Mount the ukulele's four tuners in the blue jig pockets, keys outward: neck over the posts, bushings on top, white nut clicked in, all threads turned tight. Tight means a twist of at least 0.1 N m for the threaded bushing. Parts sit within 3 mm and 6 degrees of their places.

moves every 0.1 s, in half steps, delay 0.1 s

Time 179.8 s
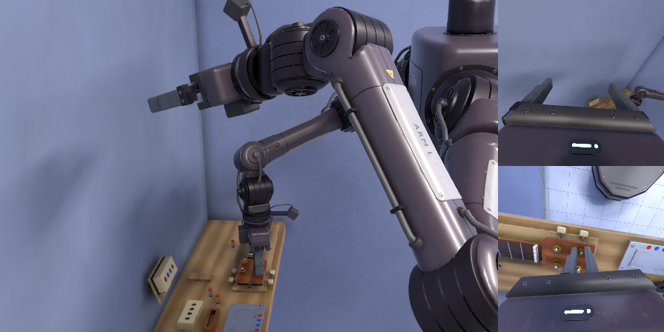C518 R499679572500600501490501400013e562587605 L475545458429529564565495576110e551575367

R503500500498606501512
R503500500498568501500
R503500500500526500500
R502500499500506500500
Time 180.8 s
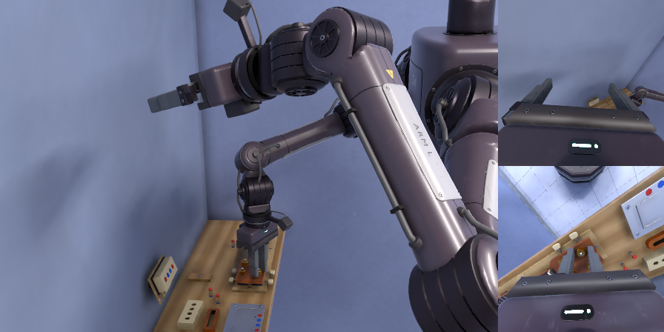C518 R499680572500600500441500419025e563590604 L475545458429529564565495576110e551575367

R501498502500400500500
R503498500500384500500e485480504
R503500500500382500500
R501500502500382500500
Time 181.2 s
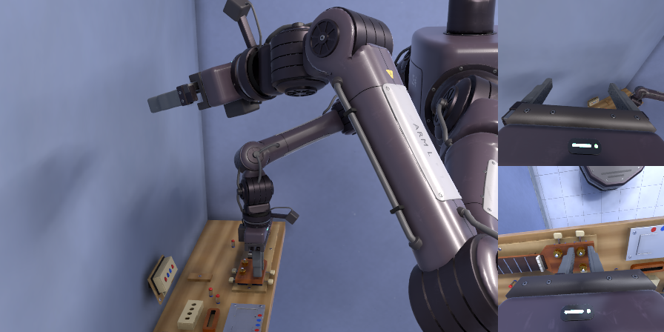C518 R499679572500600500507500400025e561586605 L475545458429529564565495576110e551575367

R503498500500382500500
R502498499500380500500
R502498499500380500500
R503498500500382500500e487480503
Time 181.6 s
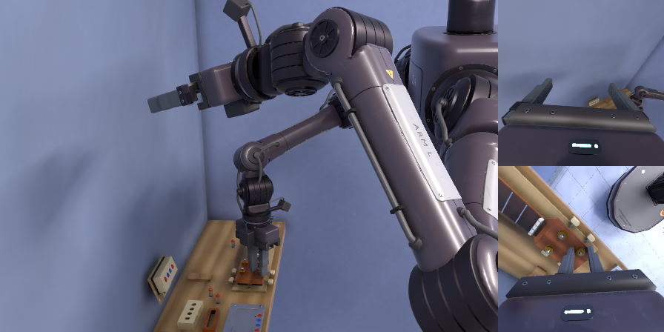C518 R499680572500600500583499444025e559583606 L475545458429529564565495576110e551575367

R503498500500382503500
R503500500500382503500
R503500500500382500500
R503498500500382500500
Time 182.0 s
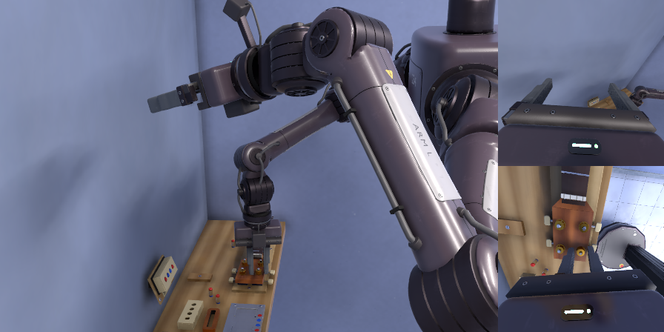C518 R500680572500600500596500529025e558579607 L475545458429529564565495576110e551575368

R500498500500380500500
R503498500501380502500
R502498499501382502500e484480500
R503498500500382500500
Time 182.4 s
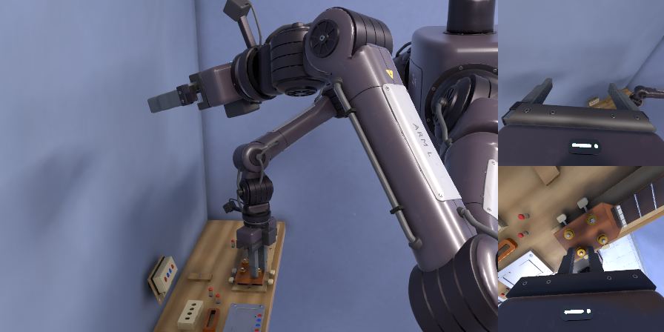C518 R499680572500600500537500593025e555575607 L475545458429529564565495576110e551575367

R500498500500382500500
R503500500500382500500
R503500500500382500500
R503498500500380500500
